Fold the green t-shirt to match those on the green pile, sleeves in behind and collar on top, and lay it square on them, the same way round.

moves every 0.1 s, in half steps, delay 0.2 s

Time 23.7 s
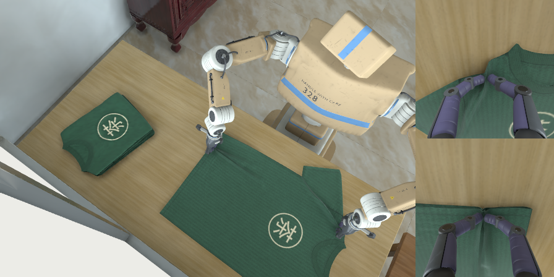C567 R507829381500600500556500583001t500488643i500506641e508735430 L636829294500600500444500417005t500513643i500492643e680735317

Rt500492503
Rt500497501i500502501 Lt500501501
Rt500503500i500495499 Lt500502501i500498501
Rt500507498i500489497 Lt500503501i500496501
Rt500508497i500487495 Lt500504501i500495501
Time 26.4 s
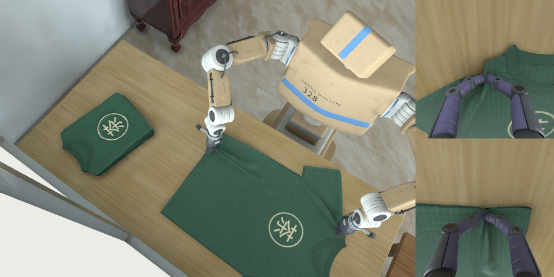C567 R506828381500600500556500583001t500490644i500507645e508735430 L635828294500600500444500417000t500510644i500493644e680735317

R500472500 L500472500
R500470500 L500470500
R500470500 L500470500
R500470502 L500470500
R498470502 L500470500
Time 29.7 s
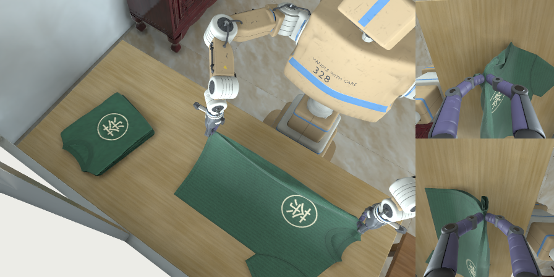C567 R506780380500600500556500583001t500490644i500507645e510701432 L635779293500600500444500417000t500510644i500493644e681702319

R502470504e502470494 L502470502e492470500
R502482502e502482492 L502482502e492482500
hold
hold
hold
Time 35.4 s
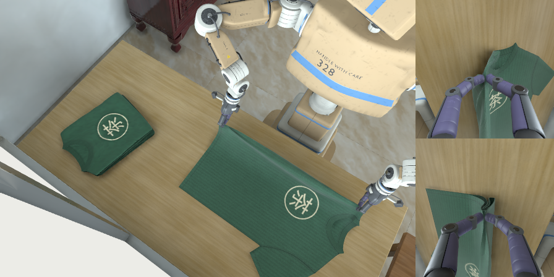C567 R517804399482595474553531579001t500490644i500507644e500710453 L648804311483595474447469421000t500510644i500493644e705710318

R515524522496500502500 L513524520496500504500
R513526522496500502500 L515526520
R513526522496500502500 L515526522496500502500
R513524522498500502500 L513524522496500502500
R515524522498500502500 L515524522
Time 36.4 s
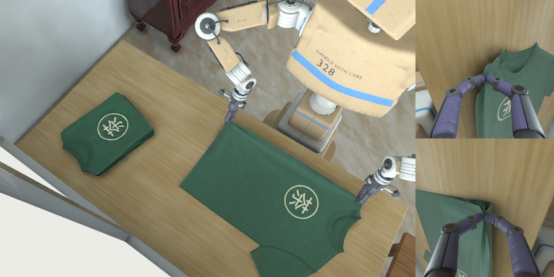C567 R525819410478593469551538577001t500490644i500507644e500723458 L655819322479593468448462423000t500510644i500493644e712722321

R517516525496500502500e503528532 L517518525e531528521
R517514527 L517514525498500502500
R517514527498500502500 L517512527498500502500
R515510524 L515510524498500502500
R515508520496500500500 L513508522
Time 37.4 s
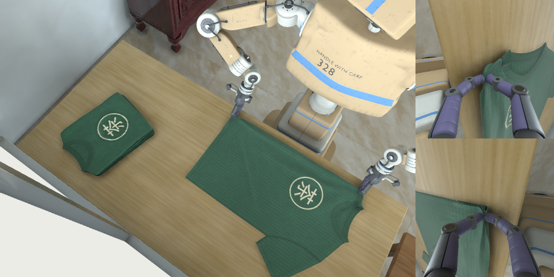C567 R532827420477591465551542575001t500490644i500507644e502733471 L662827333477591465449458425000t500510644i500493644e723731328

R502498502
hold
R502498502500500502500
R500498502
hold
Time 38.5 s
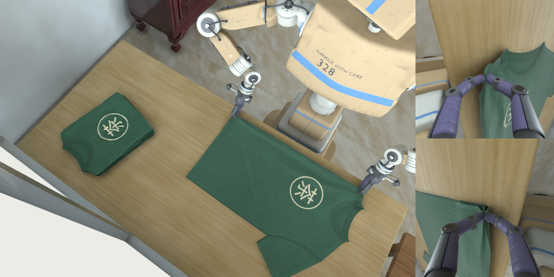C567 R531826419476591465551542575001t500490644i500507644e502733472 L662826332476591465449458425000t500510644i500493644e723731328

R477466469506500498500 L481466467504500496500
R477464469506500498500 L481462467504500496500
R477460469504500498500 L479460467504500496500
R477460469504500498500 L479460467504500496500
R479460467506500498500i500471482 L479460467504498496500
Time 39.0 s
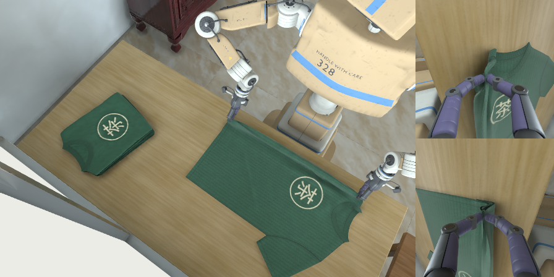C567 R526818411479592468551539577001t500490644i500507644e500726462 L656818324478592468448461424000t500510644i500493644e715724323

R479460469506500498500 L479460467504498496500
R479460469504500498500 L479460469504500496500
R481460469504500496500 L481458471504500496500
R481458469504500496500 L479458469504500496500
R479458471506500498500 L479460469504500496500
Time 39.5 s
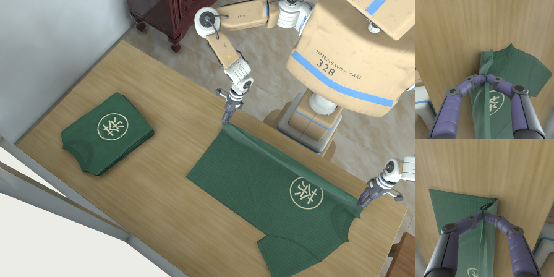C567 R520807403481594472552534578001t500490644i500507644e499717457 L650807315481594472448466422000t500510644i500493644e710716320

R481458471504502498500e507470478 L479458471504500496500
R483460471504502498500e505472478 L481460473
R485466478504500498500e505478482 L485466478502500498500
R488474484e502484486 L488474484502500498500
R492482490 L494482490
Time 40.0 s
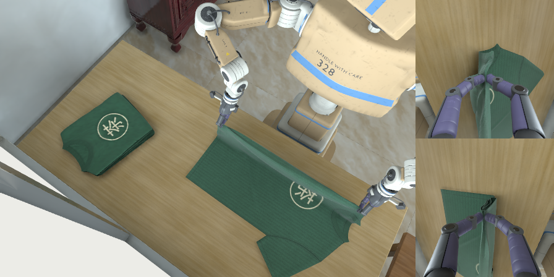C567 R514797395483596476554529579001t500490644i500507644e500709453 L645797307484596476447471421000t500510644i500493644e705709318

R496488496500500500500 L496488496500500500500
L500496500
hold
hold
hold
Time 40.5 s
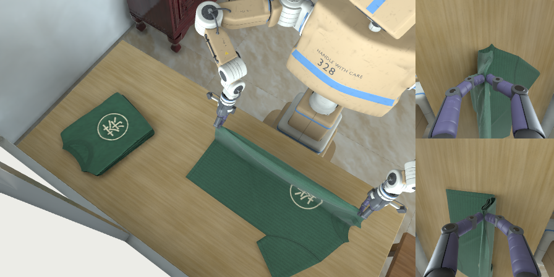C567 R512793392484596477554528580001t500490644i500507644e500707451 L643793304485596477446472420000t500510644i500493644e703706318

R502498502
hold
hold
hold
hold
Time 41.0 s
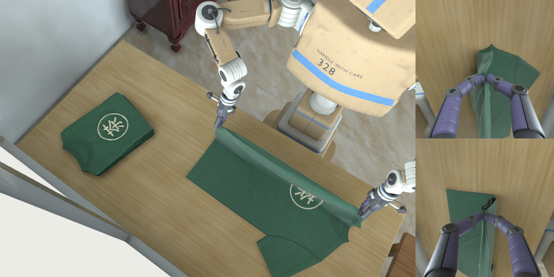C567 R512793392484596477554528580001t500490644i500507644e500707451 L643793304485596477446472420000t500510644i500493644e703706318

L502496502
hold
R500492500 L500492500
R498486496 L498488496
R494480492 L496480492
R492474490 L492472490
R490466486 L490466484
R487460482 L489462482
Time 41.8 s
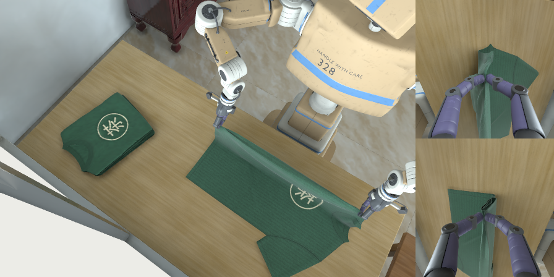C567 R512791391484596477554528580001t500490644i500507644e500706451 L642791303485596477446472420000t500510644i500493644e703705318

R485460480e506474486 L487458478
R485458478e508466484 L485458476
R485458476e511464482 L483458475500500500500
R483460475 L485460476e478470501
R483462475 L483462473e476464503
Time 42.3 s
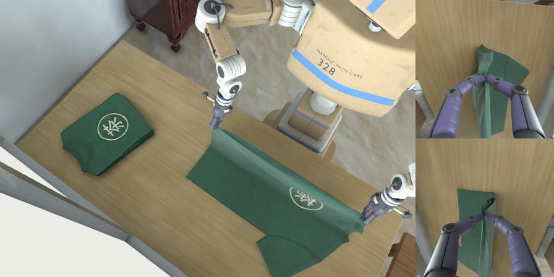C567 R508782385484596477554528580001t500490644i500507644e501699449 L638782297485596477447472420000t500510644i500493644e700700318

R483462473 L483462473
R481466473e515474476 L483466473
R481466471e517472476 L481466473e472474503
R481466471498500502500e515480476 L481468471498500502500e470472505
R481468471 L479466469
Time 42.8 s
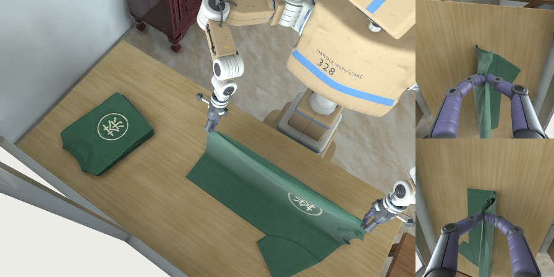C567 R503772377484596477554528580001t500490644i500507644e504692444 L633772289485596477446473420000t500510644i500493644e694693318

R479470469498500502500 L479468469496500502500
R479472467498500502500 L479470469
R479472469 L479472467
R479474469496500502500 L479474467498500502500
R481478471 L481478471
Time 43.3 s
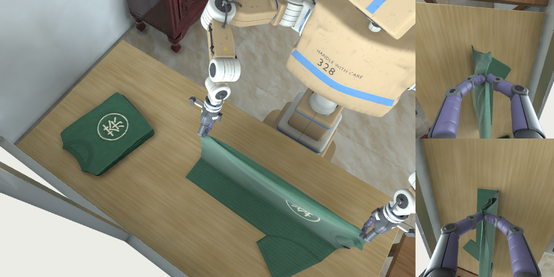C567 R497765368483596476553529579001t500490644i500507644e508688438 L627765281484596476447471421000t500510644i500493644e687688320

R483480475 L485480476
R489484482 L489484482498500500500
R492488488498500502500 L492490488
R496492494 L496494496498500502500
L500494500
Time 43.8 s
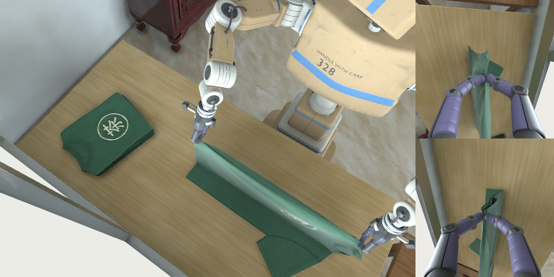C567 R492760361483595475553530579001t500490644i500507644e512686432 L622760273483595475447470421000t500510644i500493644e679686321

L502496502
hold
R500498504
hold
hold
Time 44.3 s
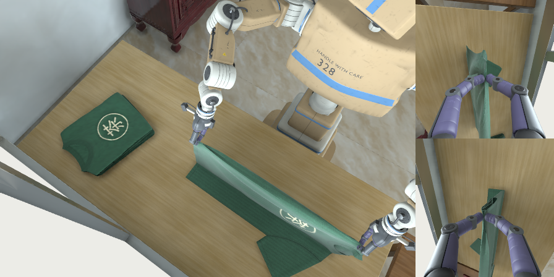C567 R491759359482595474553531579001t500490644i500507644e513686431 L621759271482595474447469421000t500510644i500493644e678686321

L504498504
hold
hold
hold
hold
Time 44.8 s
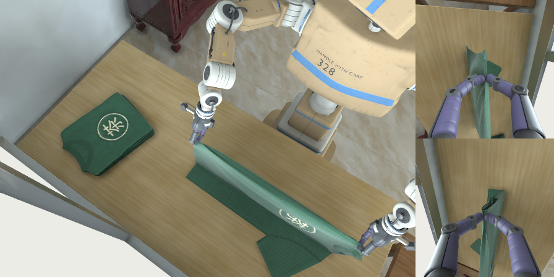C567 R491759359482595474553531579001t500490644i500507644e513686431 L621759271482595474447469421000t500510644i500493644e678686321

hold
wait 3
R504502506 L504502506
R506510508 L506508508
R508518510502500498500 L508516510500500498500
R510522514 L510522512
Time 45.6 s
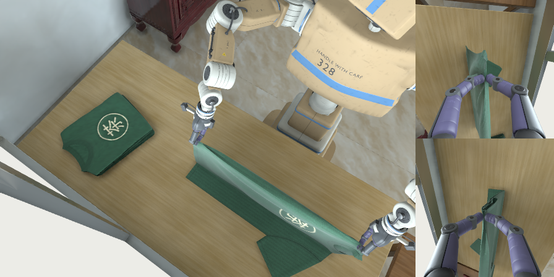C567 R491759360482595474553531579001t500490644i500507644e512686431 L622759272482595474447469421000t500510644i500493644e678686321

R510524516 L512526516
R511526518 L513526520502500500500
R515526520 L513526520
R513524520 L513524520
R513522520502500500500 L513522520
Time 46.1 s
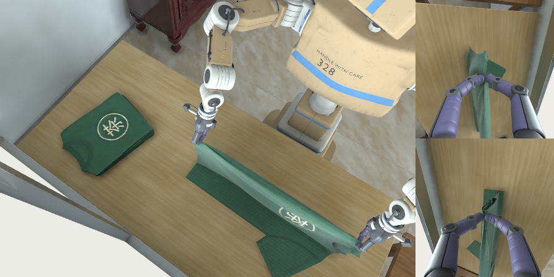C567 R493766363483595475553530579001t500490644i500507644e510690433 L624766275483595475447470421000t500510644i500493644e682689319

R515520522502500498500 L515520522502500500500
R517520525 L517520525502500498500
R517518527502500498500 L517518525502500498500
R517516527 L517516527
R517514529 L519514527
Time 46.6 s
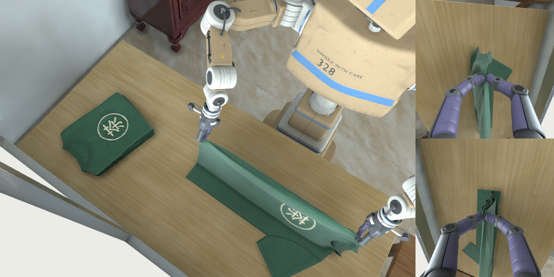C567 R496773368484596476553529579001t500490644i500507644e507693437 L627773280484596476446471421000t500510644i500493644e687693318

R519510529502500498500 L519510529502500498500
R519506531 L521506531
R519504531 L521504531
R521502531502500500500 L521502531502500500500
R521502531e498494510 L521500531e512494502
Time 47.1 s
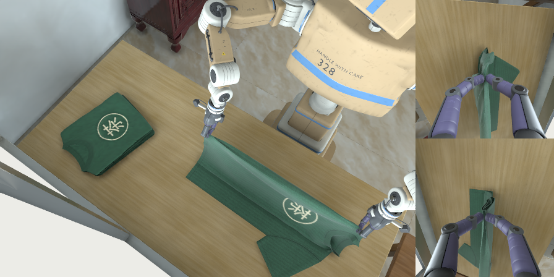C567 R501777375485596477554527580001t500490644i500507644e504695442 L632777287485596477446473420000t500510644i500493644e692694318

R521502531502500498500 L521500531502500498500
R519500531 L519500531
R519500531 L519502531
R521500531 L521502531
R521500531 L521500531
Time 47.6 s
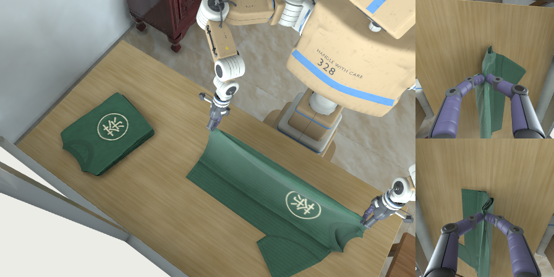C567 R506778383485597479554526580001t500490644i500507644e503694447 L637778295485597478446474420000t500510644i500493644e697694319

R519500529 L519500529
R517502527 L517500527
R513500522 L513500520
R510498516 L510498514
L508498508
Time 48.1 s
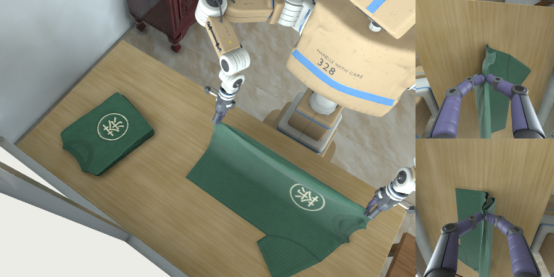C567 R511779390485597478554526580001t500490644i500507644e502695451 L642779302485596478446474420000t500510644i500493644e703694319

hold
R502498502
hold
hold
hold
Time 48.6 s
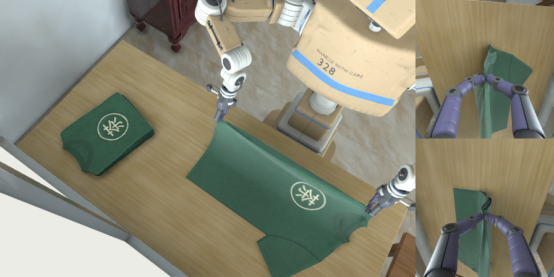C567 R512779392485597479554526580001t500490644i500507644e501695452 L643779304486597478446474420000t500510644i500493644e704695320

hold
hold
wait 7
R502502504 L502502504
R506506508 L504506508
R508512512 L508512512
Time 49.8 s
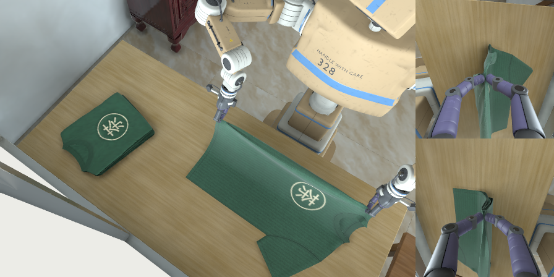C567 R512779392485597479554526580001t500490644i500507644e501695452 L643779304486597478446474420000t500510644i500493644e704695320

R510518514 L512518516
R511524518 L511524520
R515526520 L511526520
R515526520 L513526520
R515528522 L515526522
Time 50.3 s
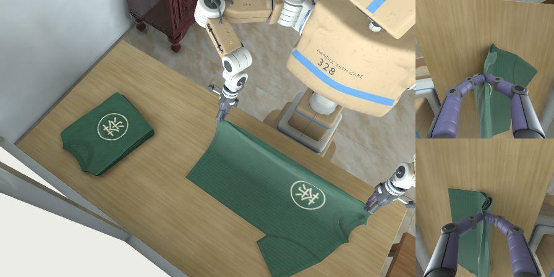C567 R515785395485597479554526580001t500490644i500507644e501697453 L645785307486597478446474420000t500510644i500493644e705697319

R513528522 L515528522
R515526522 L513526522
R515526522 L515526522
R515526522 L515526522
R515526522498500500500 L515528524
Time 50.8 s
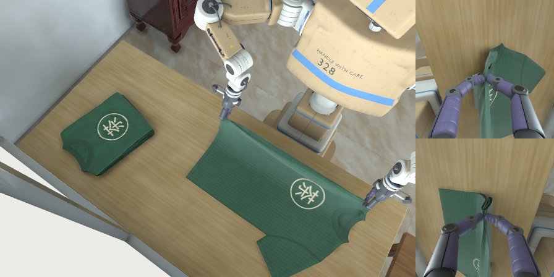C567 R518793400485597479554526580001t500490644i500507644e500702454 L649793313486597478446474420000t500510644i500493644e706702319

R515526524e498512500 L515526522
R515526524e500514500 L515526522498500502500e506514500
R515526522 L515526524
R515526524498500502500 L515526524
R515526524 L515526522
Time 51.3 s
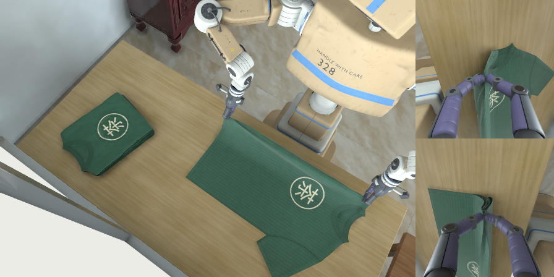C567 R522800406485596478554526580001t500490644i500507644e499707455 L653801318485596478446473420000t500510644i500493644e708707319

R515526522 L517524523
R515526522 L517524525
R517524525 L515526524498500502500
R515524524 L515526524
R515524524 L517524525
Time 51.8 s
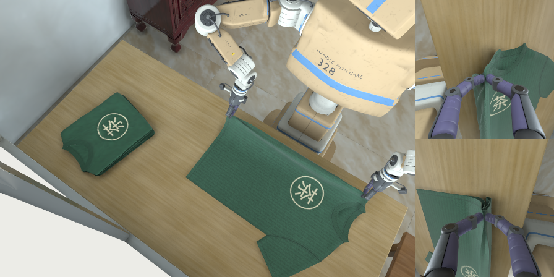C567 R526808412484596477554528580001t500490644i500507644e499713456 L657808324485596477446473420000t500510644i500493644e709712319

R517524525498500500500 L517524525
R517524527 L515524524
R515524526 L515524526
R515524526498500502500 L517524527498500502500e520530513
R517524525 L517522525e524530515
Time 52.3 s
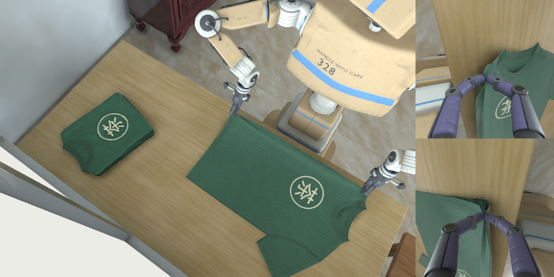C567 R530815418484596477553528580001t500490644i500507644e499720458 L661815330484596477446472420000t500510644i500493644e711718320

R519522525 L517522525
R517522525e505532526 L517522525
R517522527498500500500e505530534 L517520527
R517520527e505524534 L517520527498500502500
R517516525 L515518524
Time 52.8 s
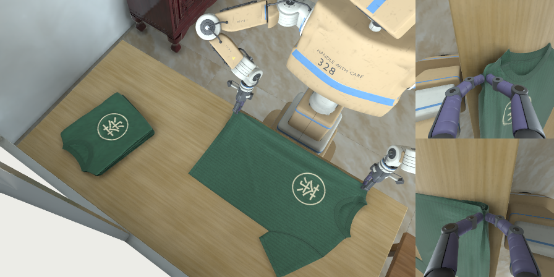C567 R535822424483596476553529579001t500490644i500507644e500727462 L665822337484596476447471421000t500510644i500493644e716726324

R513514520498500502500 L513514520498500502500
R510510514 L510510516
R508506512 L508506512
L506502506
hold
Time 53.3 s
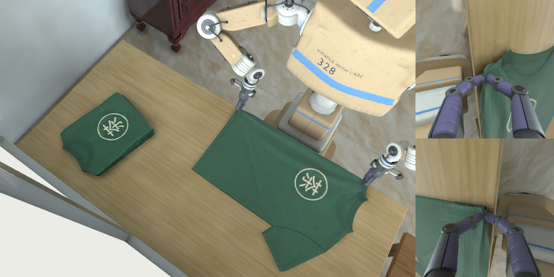C567 R538827430482595475553531579001t500490644i500507644e502732469 L669827342483595475447470421000t500510644i500493644e721730327

hold
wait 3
L500498500
hold
hold
hold
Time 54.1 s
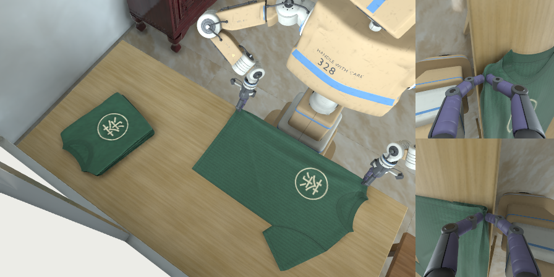C567 R538827430483595475553531579001t500490644i500507644e502733471 L669827342483595475447469421000t500510644i500493644e723730328

Rt500518490i500474484 L502496502t500482491i500525486
R502496502t500508496i500488493 Lt500493496i500511494
R502494504t500494501i500507501 L502494502t500507501i500493501
R502494504t500491502i500511502 L502494502t500510502i500488503
R502492504t500484502i500519503 L502492504t500516502i500480503
R500492502t500489501i500514502 L504492504t500511501i500486502
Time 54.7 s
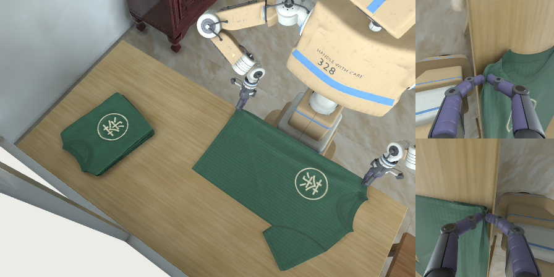C567 R538826430483595475553531579005t500488645i500509644e502733471 L669826342483595475447469421005t500513644i500491644e723730328

R500494502t500494500i500508501 Lt500505500i500493500
Ri500502500 Li500499500
Rt500501500 L500498502
hold
hold
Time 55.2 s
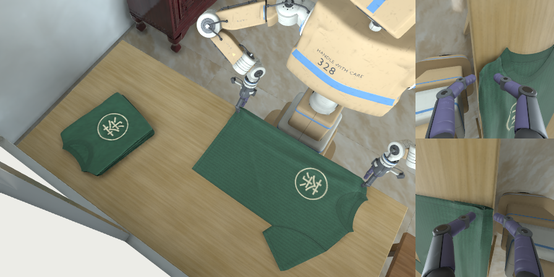C567 R539825430483595475553531579033t500475646i500524647e502732471 L669826343483595475447469421032t500525646i500476646e723730328

R502488502t500499500 L502488502i500499500
R504478502502500498500t500498500i500502500 L502476504502500498500t500501500i500498500
R502466502 L502464502
R500456502504500496500t500497500i500503500 L500456500504500498500t500503500i500497500
R496452496506500496500e494450434 L496452496506500496500
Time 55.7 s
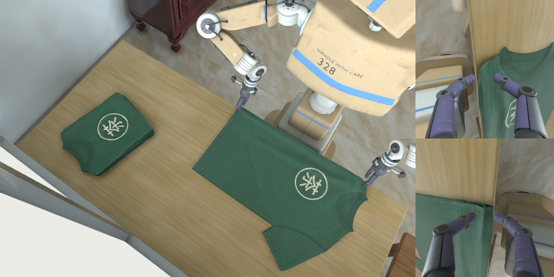C567 R539822430484595475553530579034t500474646i500525647e501731468 L669822343483595476447470421034t500525646i500475646e722728327

R490450488508500496500t500497500i500503500e495418416 L492450486508500494500t500503500i500497500
R479450475510500496500e498412438 L485448472508500492500
R471452465510500496500t500497500i500503500e498440486 L477452459506500492500t500503500i500497500
R467454455510500496500e498466506 L469454451506500492500
R464460449510502494500t500497500i500503500e500472506 L464460447508500492500t500503500i500497500
